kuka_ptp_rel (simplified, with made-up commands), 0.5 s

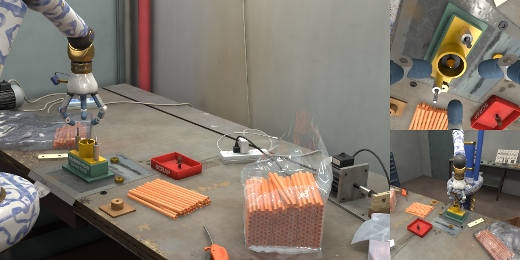R joints -20 28 10 97 -6 55 33, 482 218 154, 0 0 -100, 100 -3 0, 53, tips 0 -35 136, 30 18 136, -30 17 136. Torso joints 480. Base. Camera -388 -1312 718, 61 72 -32, 77 -64 2

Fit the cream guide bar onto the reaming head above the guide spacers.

PTP_REL {A1 -4.83, A2 12.46, A3 8.54, A4 -10.96, A5 -9.05, A6 0.60, A7 -26.27}
GRIP(53.9)
